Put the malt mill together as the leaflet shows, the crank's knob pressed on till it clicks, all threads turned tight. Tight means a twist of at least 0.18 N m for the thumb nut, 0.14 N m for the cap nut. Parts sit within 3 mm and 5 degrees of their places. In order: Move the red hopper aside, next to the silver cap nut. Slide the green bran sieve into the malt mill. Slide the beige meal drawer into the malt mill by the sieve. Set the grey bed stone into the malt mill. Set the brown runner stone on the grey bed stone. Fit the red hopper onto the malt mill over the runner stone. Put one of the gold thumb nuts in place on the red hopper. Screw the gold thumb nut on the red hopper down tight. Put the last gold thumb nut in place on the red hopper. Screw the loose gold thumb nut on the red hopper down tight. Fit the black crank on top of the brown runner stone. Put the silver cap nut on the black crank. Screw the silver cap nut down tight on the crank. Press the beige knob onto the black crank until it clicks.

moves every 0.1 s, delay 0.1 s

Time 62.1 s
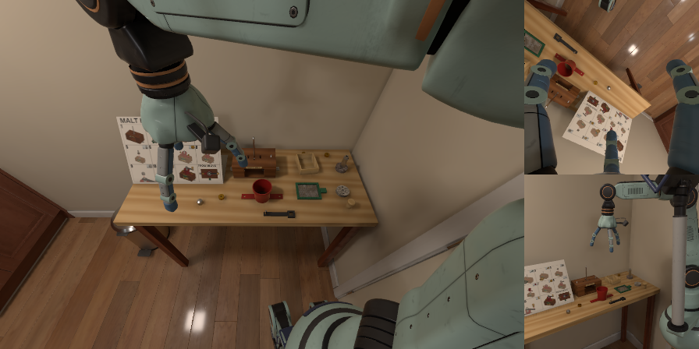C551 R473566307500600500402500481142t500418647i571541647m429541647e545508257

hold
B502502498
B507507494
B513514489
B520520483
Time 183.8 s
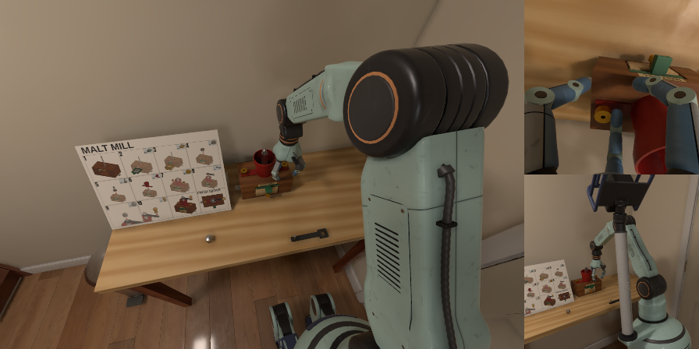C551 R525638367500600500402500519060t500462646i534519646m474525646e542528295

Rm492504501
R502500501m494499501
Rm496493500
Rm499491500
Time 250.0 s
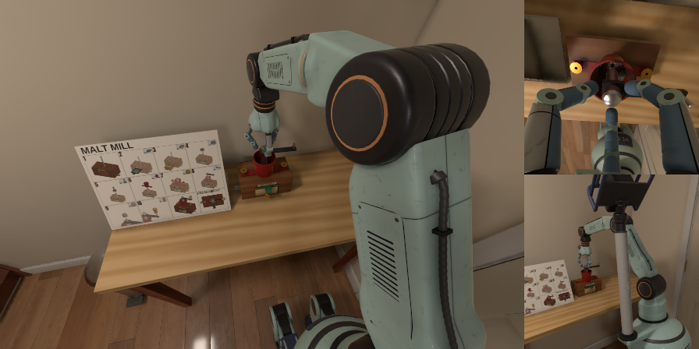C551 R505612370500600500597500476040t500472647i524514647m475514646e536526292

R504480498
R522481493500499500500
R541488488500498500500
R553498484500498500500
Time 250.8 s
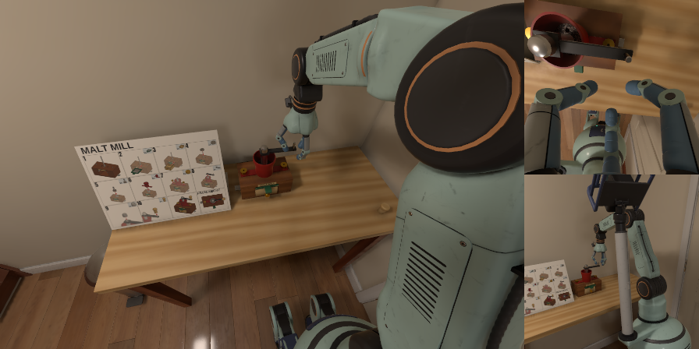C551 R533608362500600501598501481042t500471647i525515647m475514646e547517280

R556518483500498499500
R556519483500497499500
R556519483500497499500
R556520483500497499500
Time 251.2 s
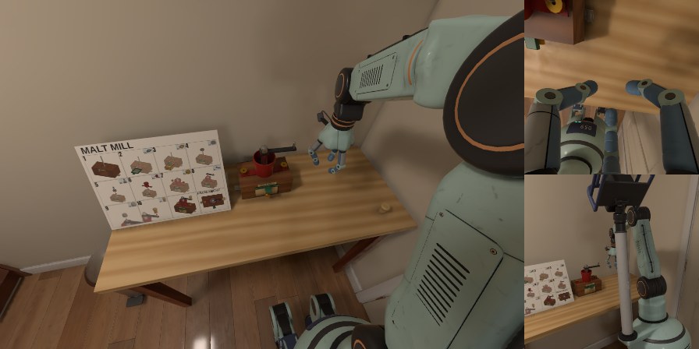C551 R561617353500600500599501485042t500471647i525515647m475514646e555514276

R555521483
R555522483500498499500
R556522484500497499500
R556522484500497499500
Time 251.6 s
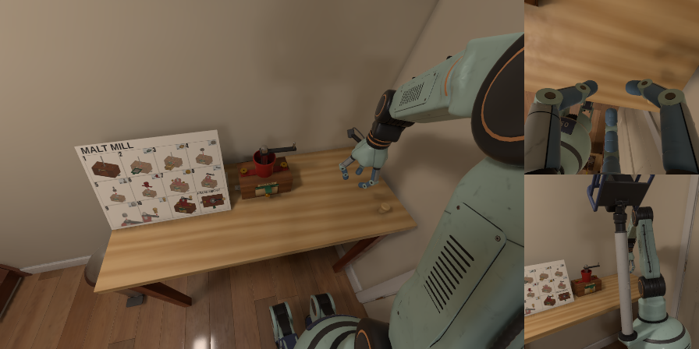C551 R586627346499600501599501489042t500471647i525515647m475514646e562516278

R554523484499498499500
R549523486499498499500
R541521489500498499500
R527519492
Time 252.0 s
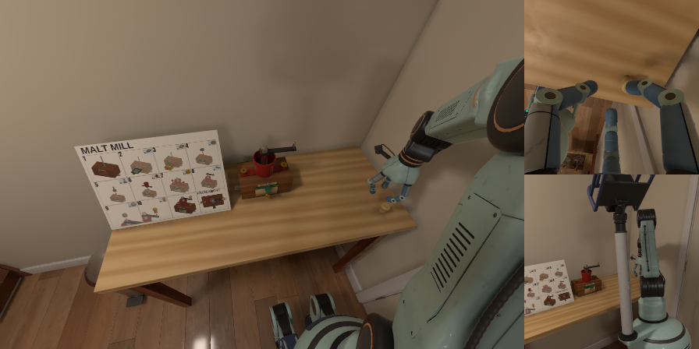C551 R608636339499600500600501493042t500471647i525515647m475514646e571520283

R514516496
R505509499
R501503500
hold
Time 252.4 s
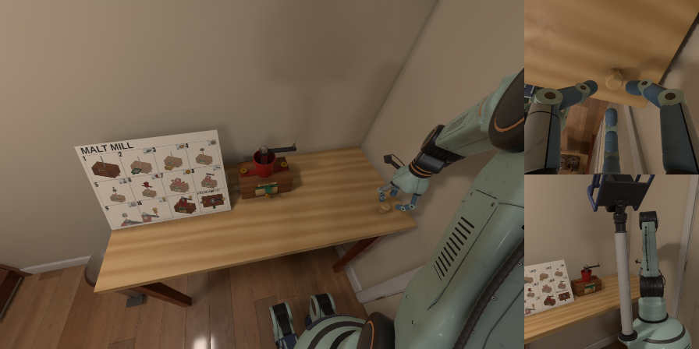C551 R614642337500600500600500493042t500471647i525515647m475514646e574522285

hold
R502512501
R503524501
R502526501
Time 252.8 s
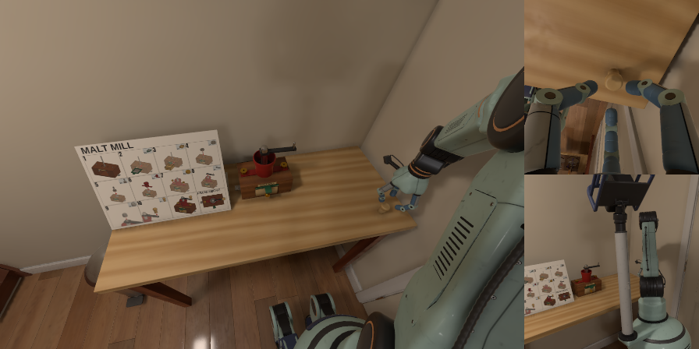C551 R615644337500600500600500493042t500471647i525515647m475514646e575522287

R501520500t500505500i496497500m504498500
R500514499
R500509500
Rt500504499i494497498m505497499
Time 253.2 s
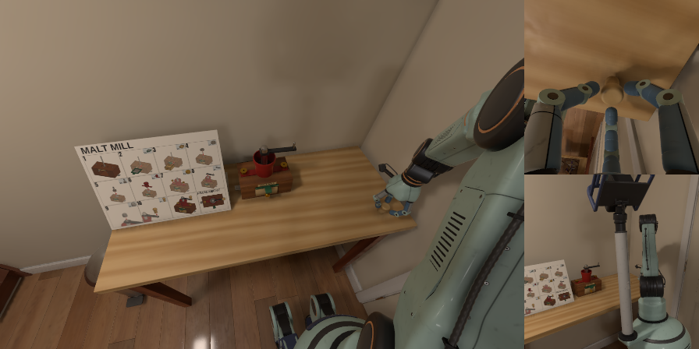C551 R615654337500600500600500493034t500475647i522513647m478513646e578527291

R500501500t500501500i499500500m501500500
Rt500505500i496498500m504498500
Rt500503500i499499500m502499500
Rt500506497i491495496m509495496
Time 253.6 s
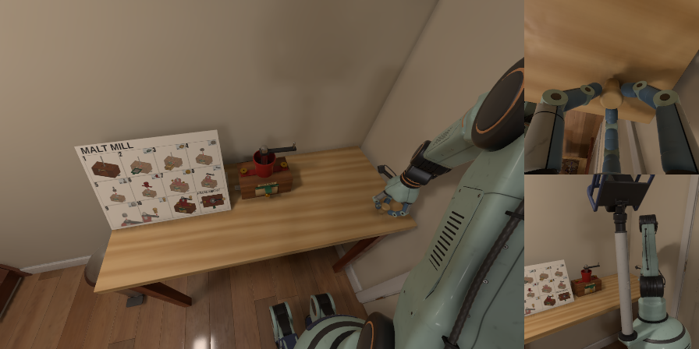C551 R615654337500600500600500493028t500478647i519511647m480511646e578527291

Rt500513493i483490490m517490490
Rt500517491i478487486m522487486
Ri479488487m521488487
Ri479488488m521488488
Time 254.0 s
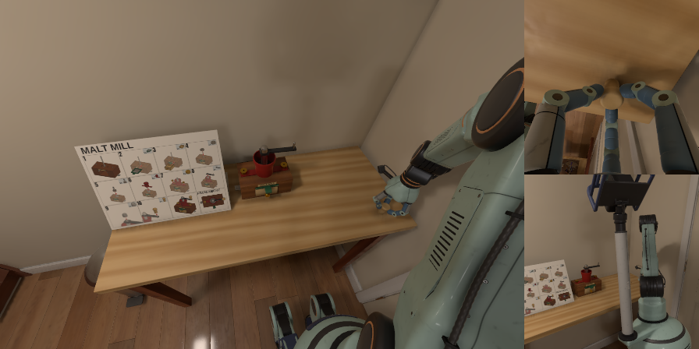C551 R615654337500600500600500493024t500480645i517510645m482510645e578527291

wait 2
R499489501500498500500
R495477502500495500500
R483467507500484500500
R471461513500472500500
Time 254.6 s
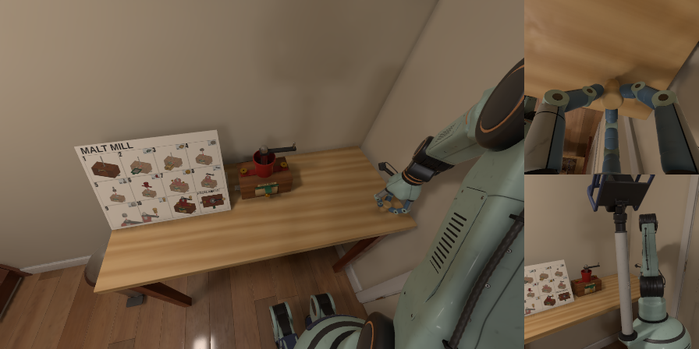C551 R613648338500600500600500500024t500480645i517510645m482510645e574523287

R463460517500464500500
R459462518500460500500
R458466518499459501500
R458468519499459501500
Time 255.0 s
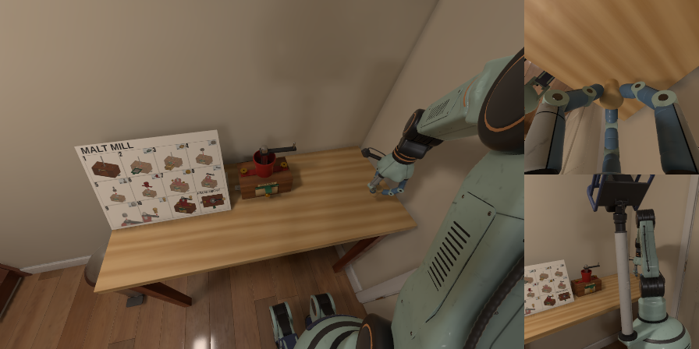C551 R597630345501600501585499553024t500480645i517510645m482510645e564517281

R458470520500459501500
R458471519500459501500
R458472519500459501500
R459474518500459500500
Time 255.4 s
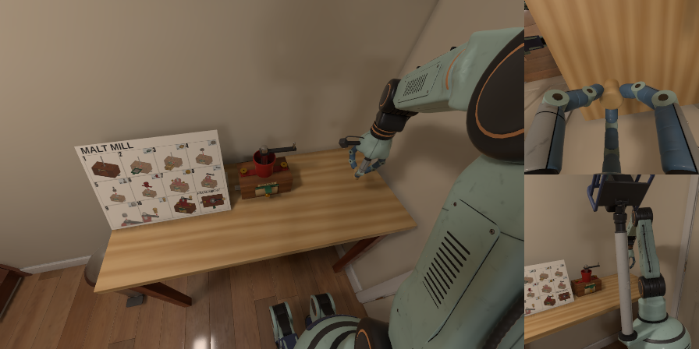C551 R578617354501600500538500593024t500480645i517510645m482510645e558515278

R458474519500458500500
R458475519500459501500
R459477519499460501500
R459478519500459501500
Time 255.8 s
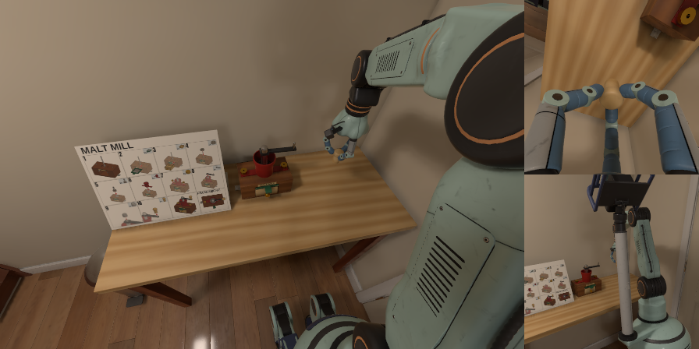C551 R560606362501600500476500597024t500480645i517510645m482510645e553516280

R458480519500459501500
R458481519500459500500
R460485518500460500500
R464490516500464501500
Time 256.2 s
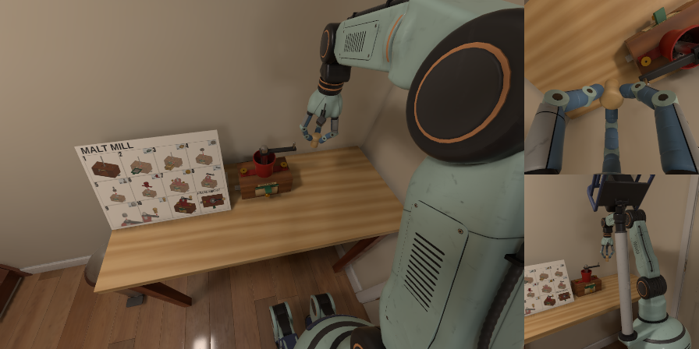C551 R541597371501600500423501564024t500480645i517510645m482510645e548520286

R473499513500473501500
R483506508500483501500
R492505504500492501500
R498501501501498500500
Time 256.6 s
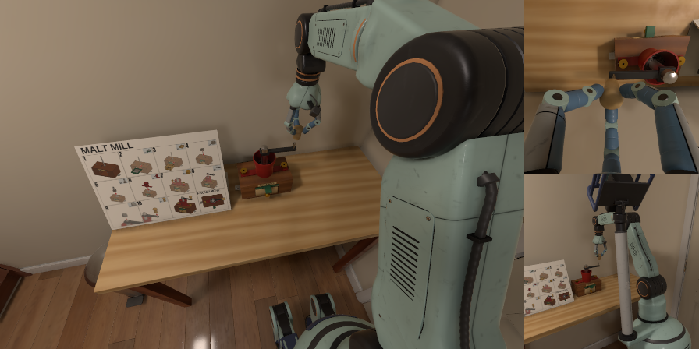C551 R531597375500600499405500533024t500480645i517510645m482510645e546523290

hold
hold
R502503501499501502500
R503507501499502504500
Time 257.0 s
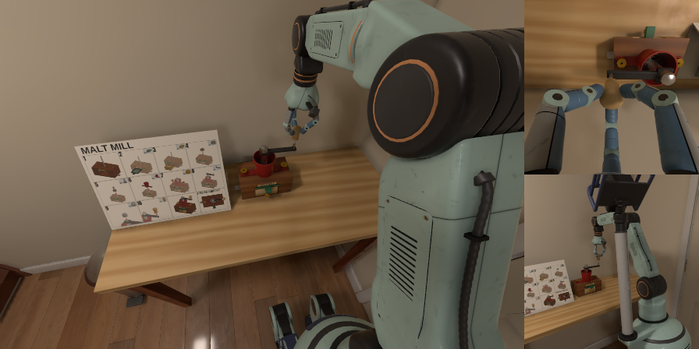C551 R531597375500600500405500532024t500480645i517510645m482510645e546523291

R503509500
R501508500
R499507500
R499508500
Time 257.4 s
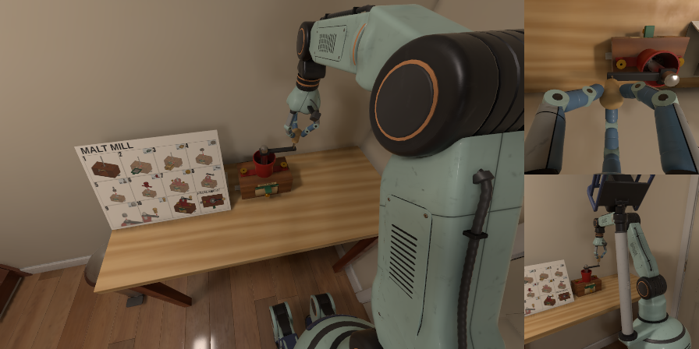C551 R532601376497600499406497534024t500480645i517510645m482510645e546524291

R500508500
R500507500
hold
R500501500
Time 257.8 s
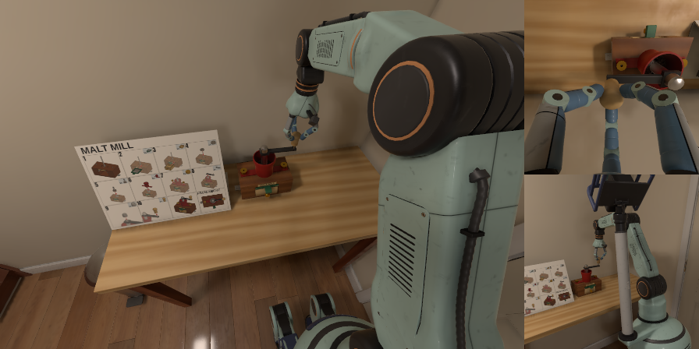C551 R531604376497600499406497534024t500480645i517510645m482510645e546524291

hold
hold
R500505500
R500509500
R499510500
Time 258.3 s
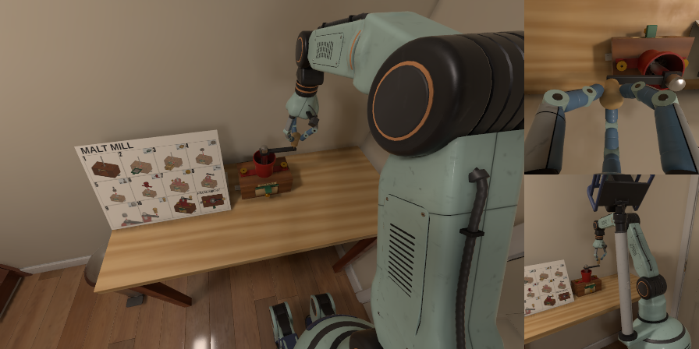C551 R531605376497600500406497534024t500480645i517510645m482510645e546524292

R499509499
R500507500
R500507500
R500509500
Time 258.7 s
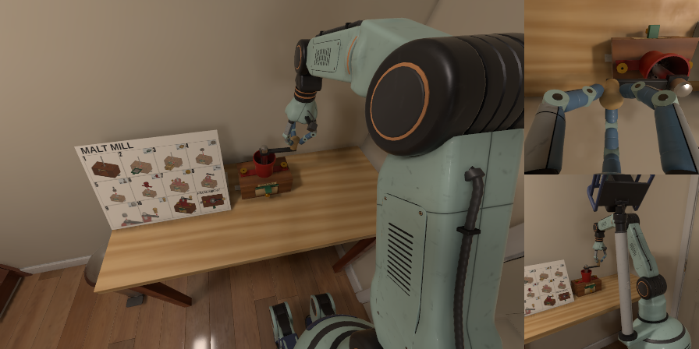C551 R531608376497600500406497534024t500480645i517510645m482510645e546524292

R499510500i480489489
hold
Ri480488488
R500503500
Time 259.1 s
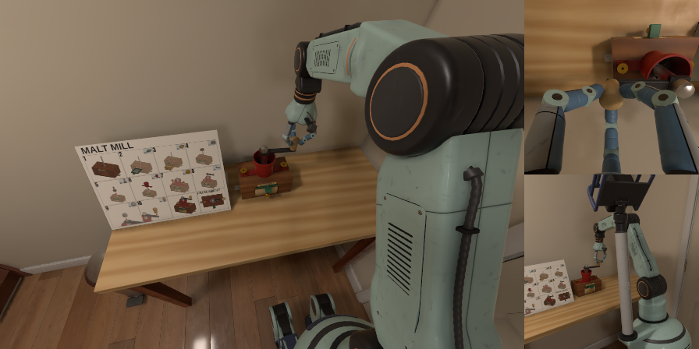C551 R531609376497600500406497534024t500480645i517510645m482510645e546525293

R500497500
R500493500
R500490500
R500490500
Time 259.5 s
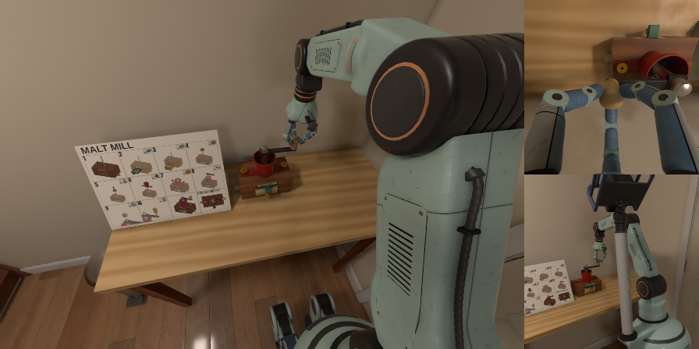C551 R531607375497600499406497534024t500480645i517510645m482510645e546524292

R501492500
R502494500i478487487m521487488
hold
hold
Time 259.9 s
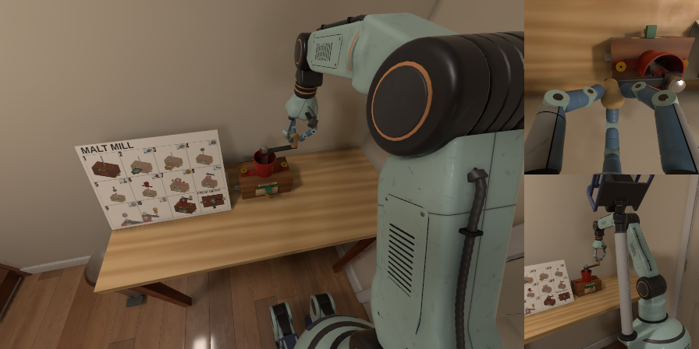C551 R531605375497600499406498534024t500481645i518511646m482512645e546524291

R502503500
R502508500t500513494i477486486m521485487
R501506500
hold
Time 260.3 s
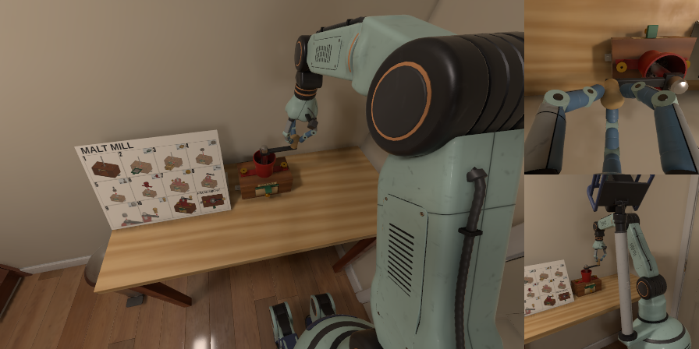C551 R531607375497600499406497534024t500480645i517510645m482510645e546524292

Rt500515492i479489486m521487487
hold
Rt500512494i483492491m516491491
Rt500504499i494497498m506497498
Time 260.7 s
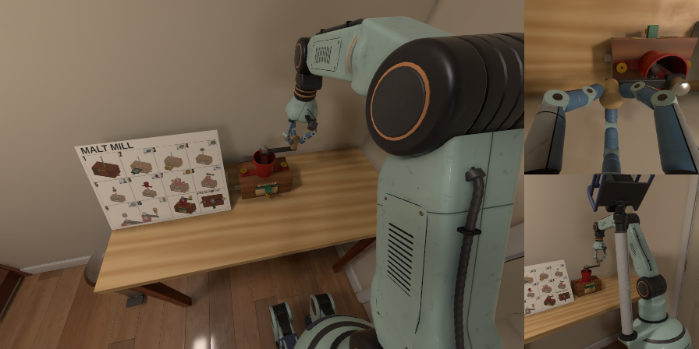C551 R531607375497600499406497534024t500480645i517510645m482510645e546524292

Rt500499500i501500500m499500500
Rt500497500i503501500m498501500
Rt500495500i504502500m496502500
Rt500491500i508505500m492505500
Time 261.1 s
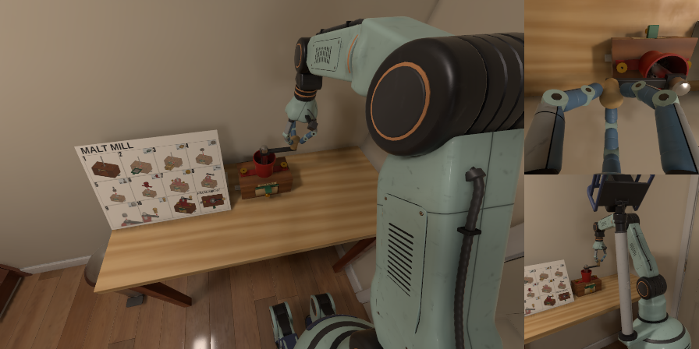C551 R531607375497600500406497534029t500477646i519511645m480511646e546524292

Ri507505501m494504501
Rt500496501
hold
hold
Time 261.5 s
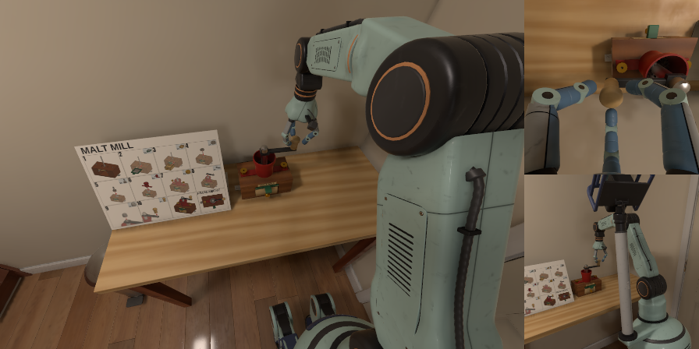C551 R531607375497600500406497534045t500469646i526515646m473515647e546524292

R500491500
R501480497t500494500i505503500m495503500
R504471484t500482500i515509500m485509500
R506466470500499499500t500482500i516509500m484509500
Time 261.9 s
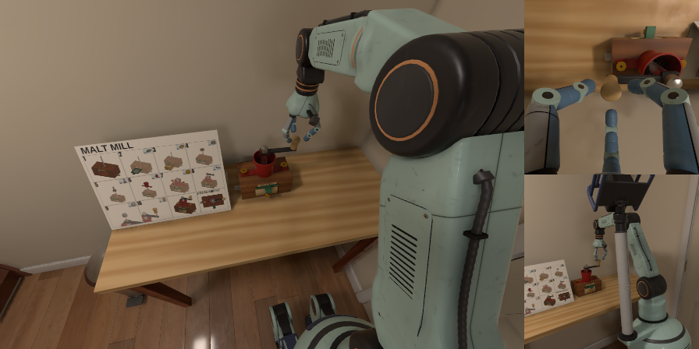C551 R532599373497600500406497534059t500462647i532519647m468518647e547521288

R509466458
R510471452500499499500
R509477453500500498500
R508482459m499501500
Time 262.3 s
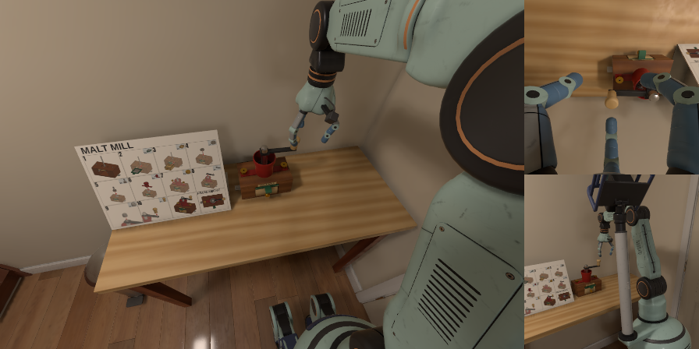C551 R536586354499600501406499533084t500450647i543525646m457524647e550511268

R507488469499499499500
R505493479
R502497489
hold
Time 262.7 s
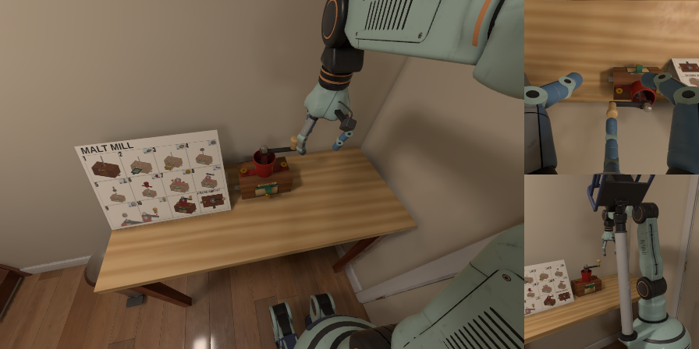C551 R538583344500600501405499532084t500450647i543525646m456525647e551508258

hold
hold
hold
hold
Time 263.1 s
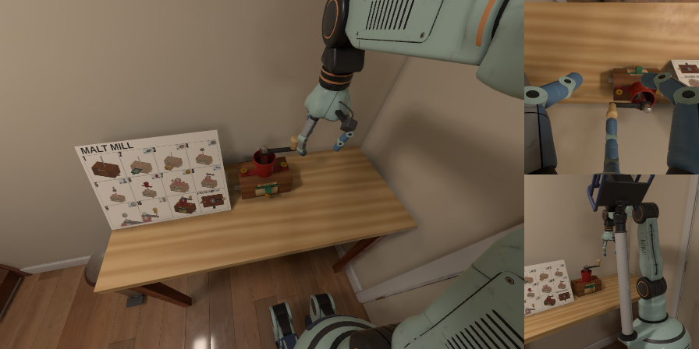C551 R538583343500600500405500532084t500450647i543525646m456525647e551508258

hold
hold
hold
hold
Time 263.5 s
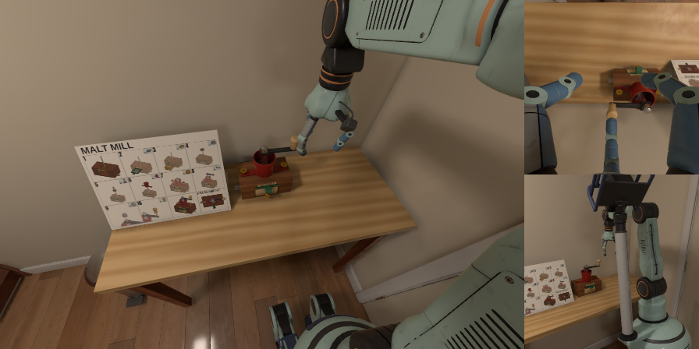C551 R538583343500600500405500532084t500450647i543525646m456525647e551508258

hold
hold
hold
hold
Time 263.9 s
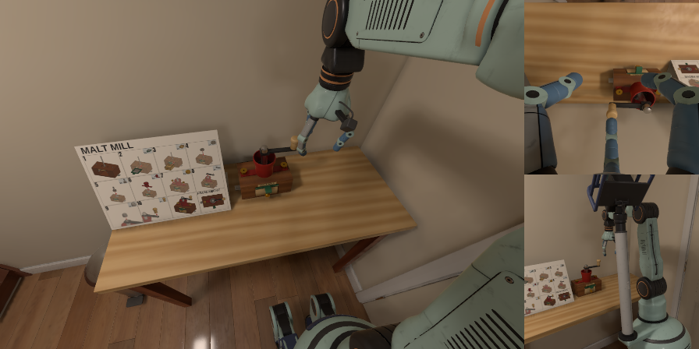C551 R538583343500600500405500532084t500450647i543525646m456525647e551508258

done
